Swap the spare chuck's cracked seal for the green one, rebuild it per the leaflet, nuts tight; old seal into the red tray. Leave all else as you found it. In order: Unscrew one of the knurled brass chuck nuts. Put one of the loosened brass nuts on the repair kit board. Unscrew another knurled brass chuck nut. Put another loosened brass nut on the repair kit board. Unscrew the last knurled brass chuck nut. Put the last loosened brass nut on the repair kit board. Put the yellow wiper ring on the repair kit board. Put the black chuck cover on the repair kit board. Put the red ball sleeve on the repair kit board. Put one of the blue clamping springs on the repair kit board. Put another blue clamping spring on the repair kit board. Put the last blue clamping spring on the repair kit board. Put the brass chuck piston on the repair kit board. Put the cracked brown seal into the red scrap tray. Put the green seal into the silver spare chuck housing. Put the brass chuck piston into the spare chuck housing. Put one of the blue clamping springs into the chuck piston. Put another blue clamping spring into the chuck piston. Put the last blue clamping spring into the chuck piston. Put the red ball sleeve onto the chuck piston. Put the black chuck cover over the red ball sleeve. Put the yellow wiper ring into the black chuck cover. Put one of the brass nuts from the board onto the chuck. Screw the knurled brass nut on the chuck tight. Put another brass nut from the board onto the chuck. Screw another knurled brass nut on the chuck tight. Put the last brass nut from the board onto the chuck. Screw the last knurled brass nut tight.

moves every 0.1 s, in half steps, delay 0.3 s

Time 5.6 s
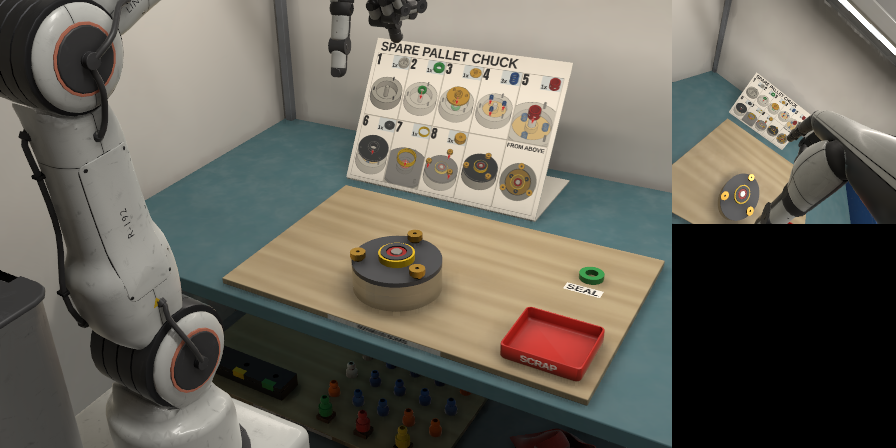C529 R507587538500600500553500585099t521484675i522648676m509562606r486557596l469554588e435550427

R497534501500534500500t500512500i500489500
R498546499500546500500t500512500i500488500
R497556501500554500500t500512500i500488500
R498560504499556497500t500513500i500488500
R498562504499558497500t500512500i500488500
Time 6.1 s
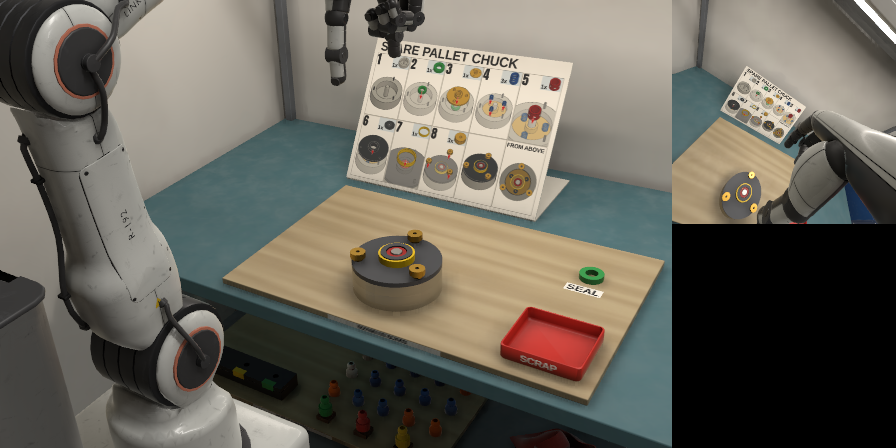C529 R507592538500600500565500576075t522498677i522628678m509562606r486557594l470555584e435550425

R496562503498560499500t500511500i500488500
R497562501497560501500t500511500i500488500
R498562504498558499500t500510500i500489500
R498564504498558499500t500510500i500495500
R497562501497558501500t500510500i500496500
